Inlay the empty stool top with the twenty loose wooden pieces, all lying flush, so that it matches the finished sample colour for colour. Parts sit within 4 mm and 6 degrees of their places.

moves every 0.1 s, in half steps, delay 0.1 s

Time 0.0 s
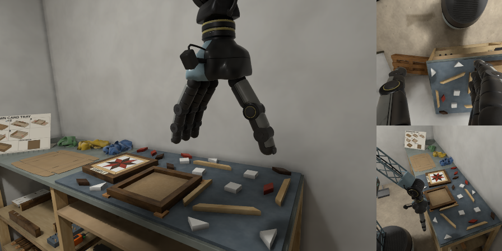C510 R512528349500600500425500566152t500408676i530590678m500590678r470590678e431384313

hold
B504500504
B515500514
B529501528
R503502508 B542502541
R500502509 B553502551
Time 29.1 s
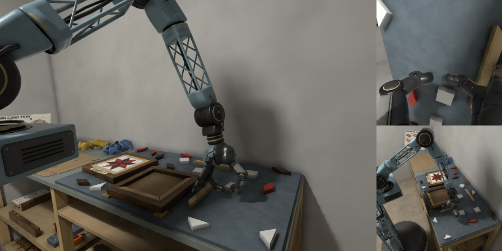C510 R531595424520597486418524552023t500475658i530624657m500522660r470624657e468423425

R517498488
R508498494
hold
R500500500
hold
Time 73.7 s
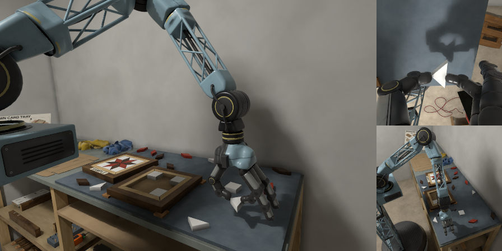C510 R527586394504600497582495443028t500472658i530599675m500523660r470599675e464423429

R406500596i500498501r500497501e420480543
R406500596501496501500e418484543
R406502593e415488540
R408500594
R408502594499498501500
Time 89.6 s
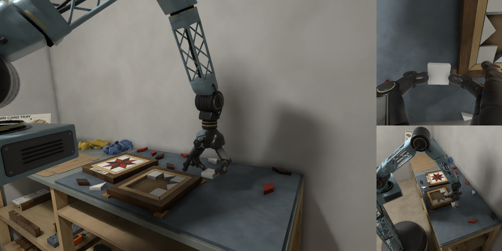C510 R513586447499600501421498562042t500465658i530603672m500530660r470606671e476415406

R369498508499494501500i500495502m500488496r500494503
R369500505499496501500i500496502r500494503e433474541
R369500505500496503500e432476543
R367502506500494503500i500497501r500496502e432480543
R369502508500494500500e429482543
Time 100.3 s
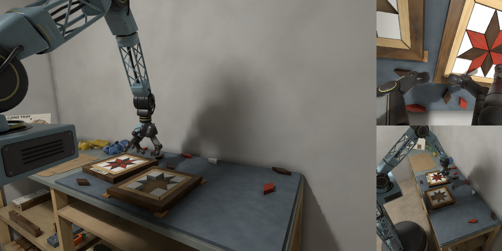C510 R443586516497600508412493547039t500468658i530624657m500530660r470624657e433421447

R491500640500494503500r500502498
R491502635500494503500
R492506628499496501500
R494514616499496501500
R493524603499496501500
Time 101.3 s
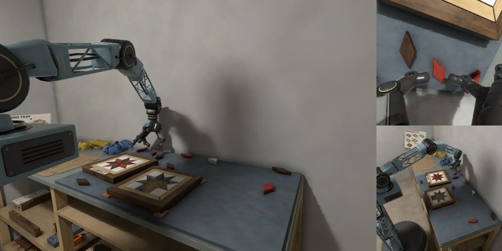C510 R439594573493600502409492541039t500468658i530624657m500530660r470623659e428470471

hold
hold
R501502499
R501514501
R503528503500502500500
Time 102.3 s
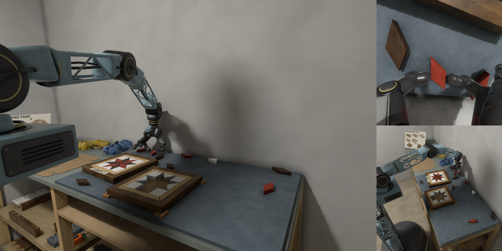C510 R439602576493600503409492541035t500469658i530624657m500528660r470622659e428479473

Rt500503500m500495500
Rt500498500m500499500
Rt500500499i500497503m500497498r500501499
Rt500501499i500493506m500496498r500496503
Rt500503499i500493506m500495498r500493505
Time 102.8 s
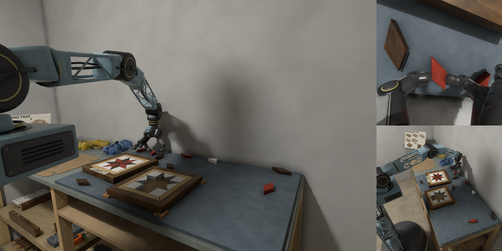C510 R439602576493600503409492541029t500471658i530624657m500524660r470622660e428479473

R501494499i500492506r500494505
R500466500i500492506r500497502
R501438499t500504499i500492506r500499501
R504430487500504500500i500492505r500499501
R508444469500508500500i500492505r500497502
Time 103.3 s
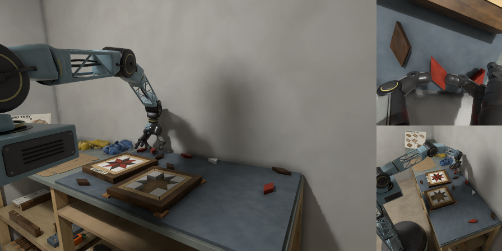C510 R439596576493600503409492541028t500472658i530612667m500523660r470612667e428473472

R517462442499514499500r500498501
R522474416499518499500i500494503m500495498e510398466
R528484395499524501500e512396459
R532492382499528501500i500496502e516402454
R538498373497530500500
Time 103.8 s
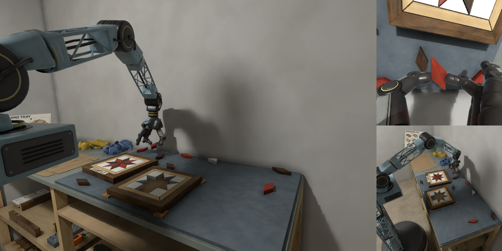C510 R443587559494600504416492553028t500472658i530602673m500524660r470606672e430449464

R536500369497530500500
R536498369497530500500
R538498367497530500500
R538498367497532500500
R536500366497532500500
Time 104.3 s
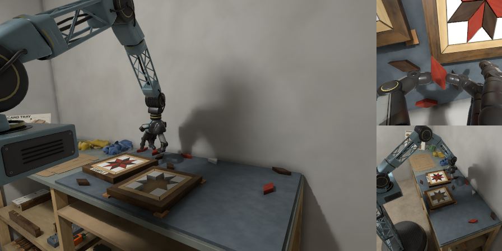C510 R453586525495600506433492574028t500472658i530600674m500524660r470605672e435428451

R536500369497530500500
R538500367497530500500
R538502367497530500500
R538504367497530500500
R536512372497530500500
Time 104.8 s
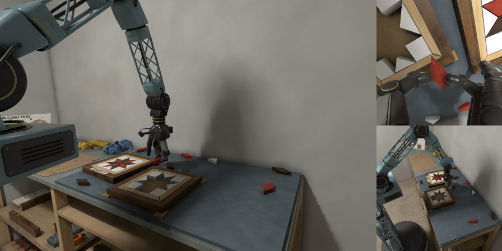C510 R463586491497600506457493590028t500472658i530600674m500524660r470605672e442415437

R535524379499530499500
R529528400499524499500
R518524432497516500500
R510514463499508501500
hold
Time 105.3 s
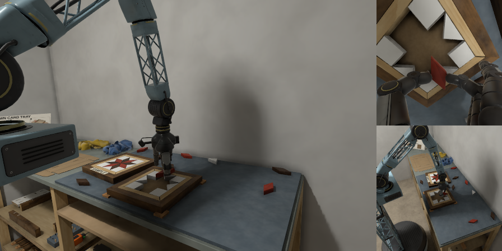C510 R470591464499600506478494597028t500472658i530600674m500524660r470605672e451412428

hold
R499500501
hold
R501502499
R501506499504498501500
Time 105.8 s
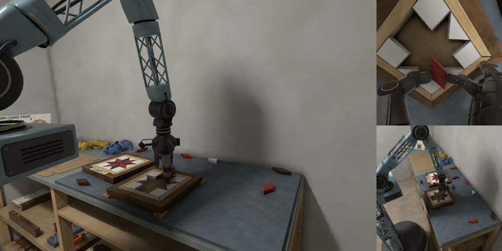C510 R471592462498600506479494598028t500472658i530600674m500524660r470605672e453413428

R500508500506498500500
R501508499
R500508500
R499510501
R500510500
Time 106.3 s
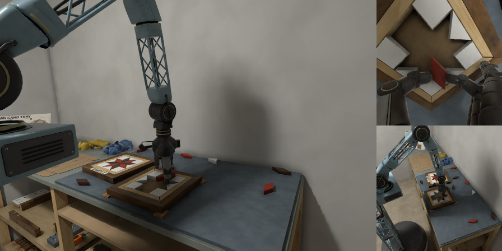C510 R471594461498600508478492597028t500472658i530600674m500524660r470605672e456414427

R501508501
R501508501
R503510503
R501508501500498500500t500502499m500498499r500503498
R500504500t500499500m500500501r500501500
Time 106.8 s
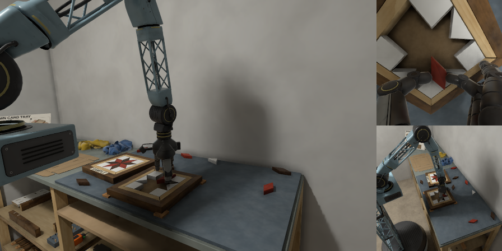C510 R471597462498600508478491597028t500472658i530600674m500524660r470605672e457416428

R500502500500500500500m500501500
hold
R500502500t500498500m500502500r500499500
Rt500497500i500501500m500503500r500501499
Rt500501500m500501500
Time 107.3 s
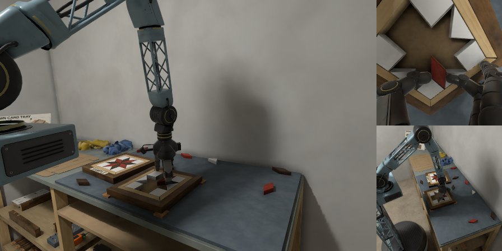C510 R471597462498600509478491597031t500471658i530601673m500525660r470604672e458417428

R500486500t500498500m500503500r500502499
R501460501t500497500m500503500
R513448510497504497500t500497500i500504498m500503500r500504498
R532454525494510494500i500513492r500510493
R561470549490516493500i500514491r500512491
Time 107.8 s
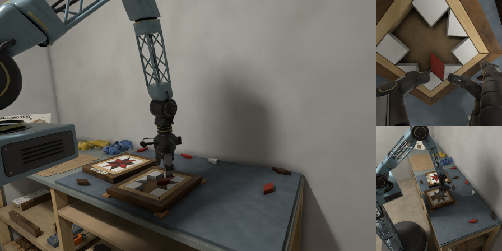C510 R473590463499600508479492598037t500468658i530605672m500529660r470609670e454412425

R589482568484524490500i500511492r500512490
R609490579481530488500i500507494r500509492
R617498586480532486500i500508493r500506495
R614500583480532486500t500501500i500510491
R608502578480530489500r500502499
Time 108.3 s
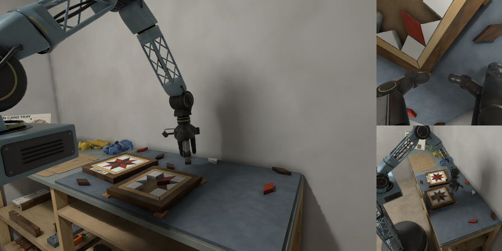C510 R498586481508599493503507600038t500468658i530618663m500529660r470624658e443420441

R599504572481528491500i500505496
R592508566481526491500i500505496
R586512560484524491500
R571512551487520493500i500501499r500502498
R553510537491516495500i500501499
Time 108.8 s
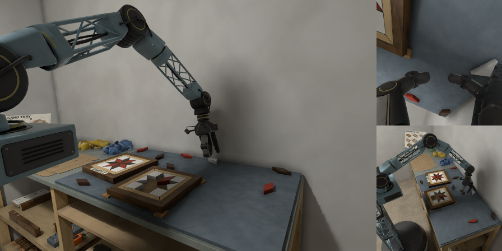C510 R522587498511596474528522593037t500468658i530624658m500529660r470623659e444446457

R533506520
R514502508499502499500
hold
Rr500503497
hold
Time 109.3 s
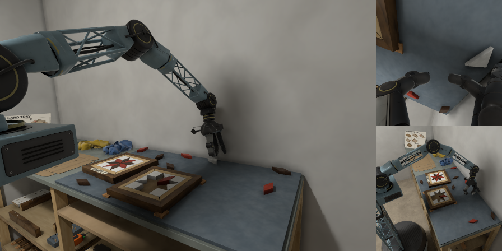C510 R528588502511595470534525591037t500468658i530623658m500529660r470623659e448458460

R500508500
R500522500
R500530500
R500528500
R498518496
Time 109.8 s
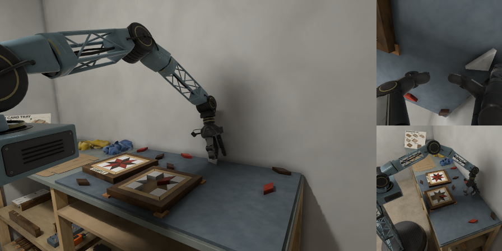C510 R528592502511595470533525591037t500468658i530623658m500529660r470622659e449460461

R497508489
R495500479
R492498468
R491498461
R490498458500502500500
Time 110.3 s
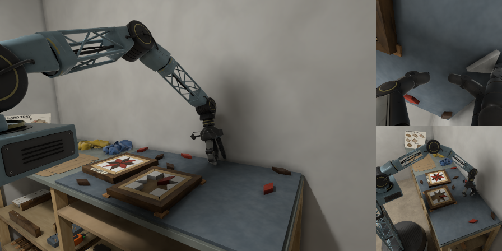C510 R527594497511595470533525591037t500468658i530623658m500529660r470622659e448458460

R492498465
R494500475
R497500486
R498500493
hold
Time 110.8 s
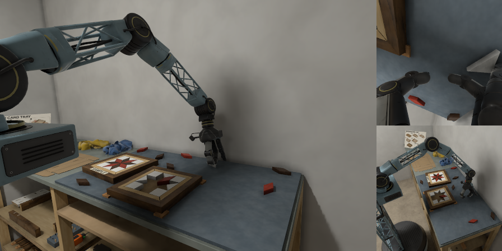C510 R526594490511595471534524591037t500468658i530623658m500529660r470622659e447453459

hold
R500484500
R499466501500496500500
R500462506503482500500
R499472510504466501500
R502484518507444504500
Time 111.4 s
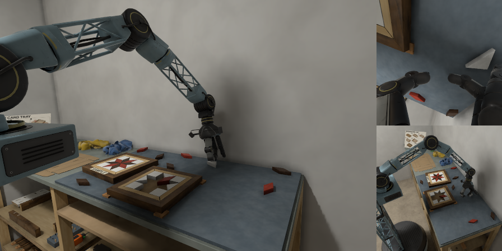C510 R526589491512595472529524593037t500468658i530623658m500529660r470622659e446448457

R503488525509424505500
R504492528509414508500
R502496530507412510500
R504500528507410510500
R505500530507410513500
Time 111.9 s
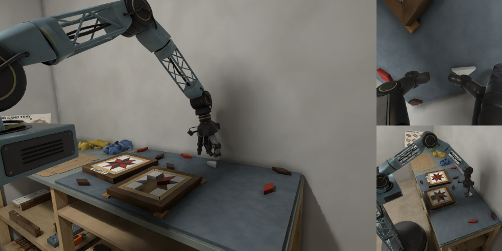C510 R526586497519598488465518592037t500468658i530623658m500529660r470622659e452438449

R505498530505412513500
R506498531503412514500
R505500532500410514500
R508498532498412514500e570536459
R508504532496412513500e560548472
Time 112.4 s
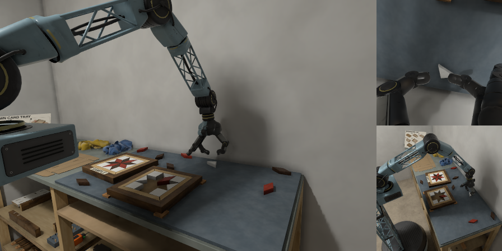C510 R527587506510599503408508537037t500468658i530623658m500529660r470622659e471439435

R507508534495412511500
R506516531493416510500
R504522528493424510500
R502534521494442506500
R500538514497462503500
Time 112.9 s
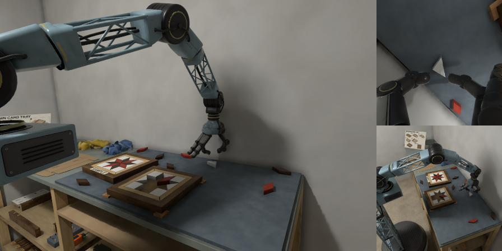C510 R528589514498600499407498462037t500468658i530623658m500529660r470622659e483454432

R500528506499482501500
hold
hold
hold
hold
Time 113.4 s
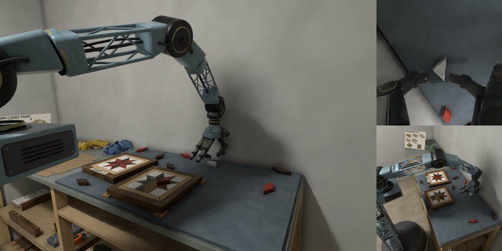C510 R528595516496600497416495447037t500468658i530623658m500529660r470622659e485461433

R499514499
R497528497
R499536499
R500530500t500502500m500498500r500502498
R500520500t500505500m500495500
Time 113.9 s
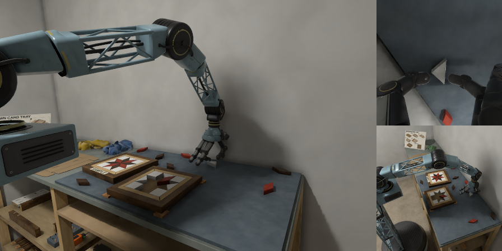C510 R528599515496600497415495447037t500468658i530623658m500529660r470622659e485464434

R500510500m500495500
Rt500504500m500495500r500503497
Rt500503500m500495500
Rt500498500m500498499
Rt500500499i500499500m500496498r500502498
Rt500501498i500495504m500495497r500497502
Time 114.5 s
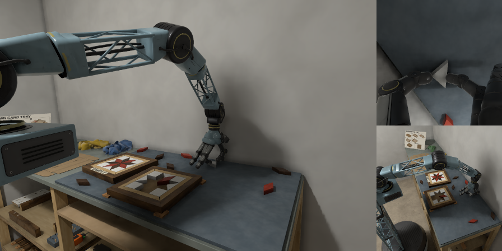C510 R528602515496600497415495447028t500472658i530623658m500524661r470621660e485466434

Ri500494505m500496498r500495504
R500496500t500504498i500495504m500494498r500495504
R500466500i500496503r500496503
R497436497i500496503r500497502
R490428490i500497502r500497502
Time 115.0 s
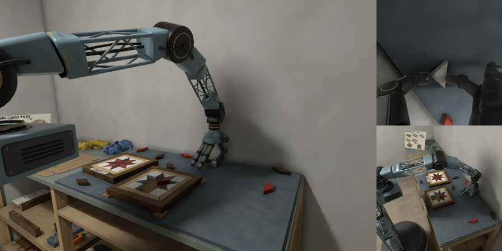C510 R528600515496600497415495447028t500472657i530612667m500523660r470612668e485465434

R475446477500496500500i500498501
R451464453500492500500
R427472428499488501500i500497501r500501499
R409484410499484501500i500495503
R401494403499482501500i500494503
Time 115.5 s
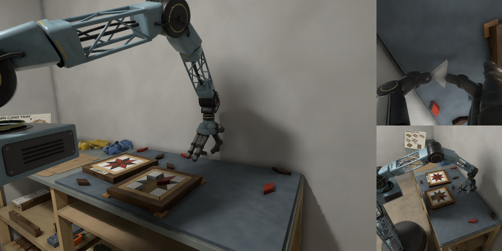C510 R519587506497600497418496443028t500472657i530607670m500523660r470606672e483445427

R398500401499482501500i500493504
R398498401499484501500
R398498401499484501500i500495502
R398500401499484501500
R398500401497482503500e456444486
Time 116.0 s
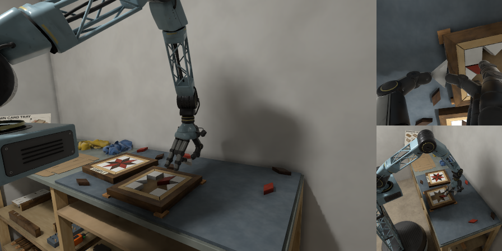C510 R493586481498600498428497431028t500472657i530599675m500523660r470603674e475423417

R398502401497482503500i500497501e453448491
R398504401497482500500e453454497
R401508401497484500500e452460504
R404516406499484501500e447474521
R410526415499486501500
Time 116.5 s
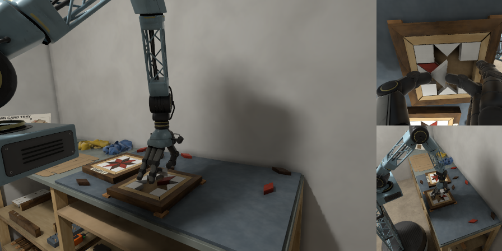C510 R467587455498600497439497421028t500472657i530595676m500523660r470603674e462410416

R432526435499488501500
R458520457
R483510481
R494504494497498500500
hold
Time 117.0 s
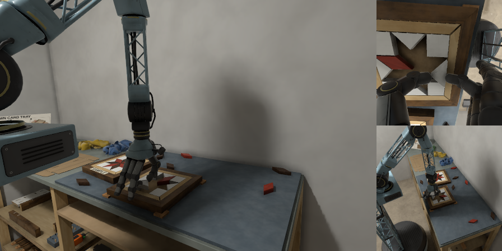C510 R452592440498600497446496416028t500472657i530594676m500523660r470603674e451409424

hold
hold
R499504499499500501500
R499510499497500503500
R500512497497500503500
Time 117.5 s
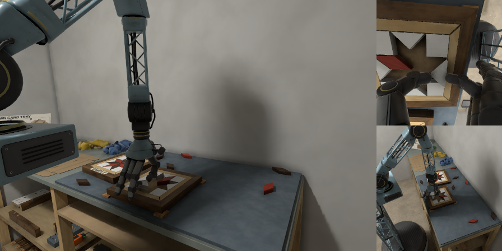C510 R452592440498600495447495416028t500472657i530594676m500523660r470603674e452409424

R501512499
R500510500
R500510500
R500510500
R500510500
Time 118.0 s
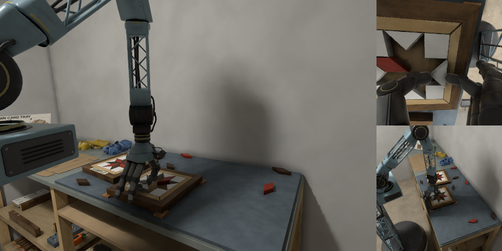C510 R452595440497600494447493416028t500472657i530594676m500523660r470603674e454412426

R499510499
R499510499t500503499m500496498r500504498
R499508499t500501500m500498500r500502499
R500504500t500499500m500501500r500499500
R500502500r500498501
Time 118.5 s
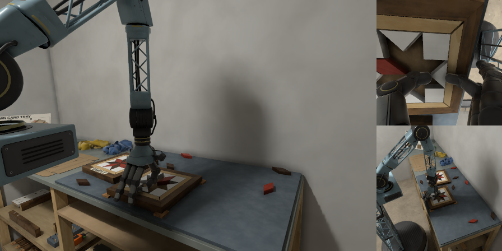C510 R451598440497600494447493416028t500471658i530594676m500523660r470605672e454414429

Rm500502500
Rt500498500
Rt500498500i500504498m500505501r500503498
R500496500t500499500m500504501
R500478500t500497500m500508501
R496456502t500498500i500505498m500506501r500504498
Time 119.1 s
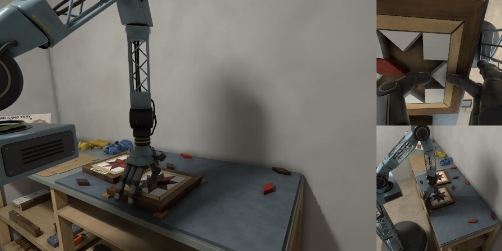C510 R451598440497600494447493416033t500470658i530597675m500525660r470604672e454414428

R475448509500504500500i500514493m500503500r500511493
R450452521500506500500i500516490r500513490
R417468537500510500500i500516489m500499500r500513490
R397480548500512500500i500513490r500510492
R380492554500514500500i500510492r500506494e422494544
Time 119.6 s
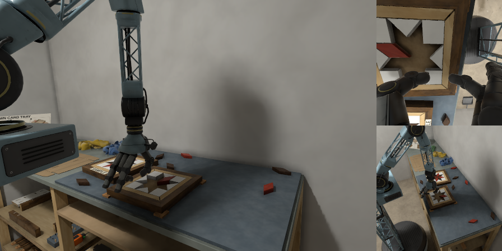C510 R442587444497600494443494418040t500468657i530613666m500530660r470618663e446405423

R371498557500516500500i500507495r500503497e430504544
R373500556500516500500t500501500r500502498e435508543
R376500555503516500500r500505496e427508541
R377502554503514500500e418510543
R374506554501514501500r500503497e411514542
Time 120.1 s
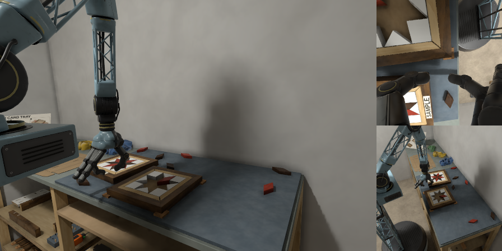C510 R410586458497600495432495427039t500468657i530625657m500530660r470622660e426405435

R377516554500516500500e413524545
R382530551500514500500
R399538545501512501500
R429534532501508501500
R458522518
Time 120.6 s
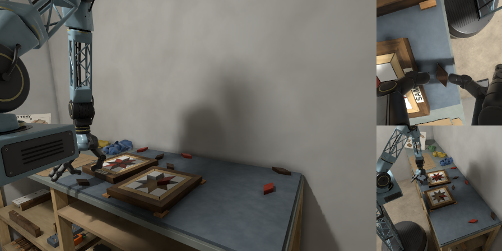C510 R380592472497600496423495436038t500468657i530625657m500530660r470625657e404412447

R483510506503502500500
hold
hold
hold
hold
